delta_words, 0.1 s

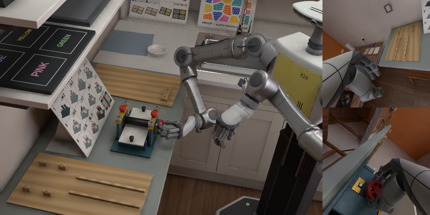R 71 1160 1397, -98 1 20, -20 1 -98, 47, tips 13 17 134, 25 79 135, 6 83 135, -11 77 131. L 272 919 1062, 0 100 1, 84 0 54, 30, tips 15 -28 134, 25 -74 135, 7 -73 135, -11 -74 131. Base. Camera 1235, 4 60 80, 100 -6 0

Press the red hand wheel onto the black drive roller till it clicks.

R left 9 away 2 close 15t501546484i497475493m499482494r500494499 L right 0 close 1t500500500i499499500m500501500r500500500 B500500500
